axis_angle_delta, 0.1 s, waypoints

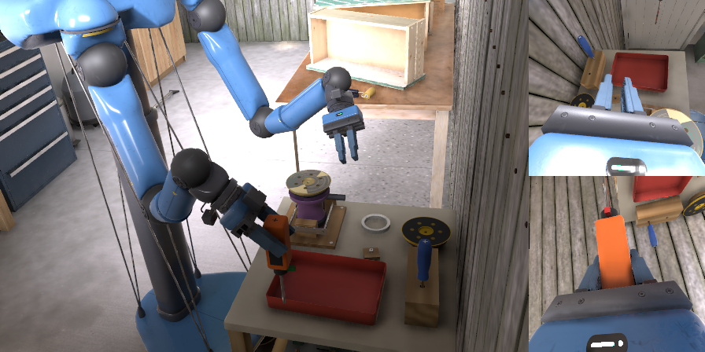R 631 -370 1094, 71 18 -68, -24 97 0, 46. L 611 3 1075, 42 -71 -57, -91 -29 -31, 20. Base. Camera 1063 -1038 1720, -48 71 -51, 86 50 -11

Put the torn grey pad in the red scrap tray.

right position: -0.1 0.0 0.1; rotation: -0.46 -0.67 0.58 0.1; gripper: 3.6
left position: -8.9 3.6 1.2; rotation: 0.12 -0.98 -0.13 30.4
base: 0.1 0.0 0.0
